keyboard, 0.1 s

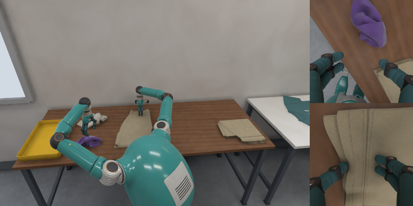R -135 1058 1569, 0 100 -4, 10 -4 -99, 49, tips 0 -34 145, 12 33 147, -12 33 147. L -454 902 1107, -1 100 1, 40 -1 91, 65, tips 0 42 146, 12 -40 147, -12 -40 147. Base. Camera 1877, 0 52 85, 100 0 0

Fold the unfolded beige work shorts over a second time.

R> s1 x19 index 0 -1 0 middle 0 -1 0 L> x1
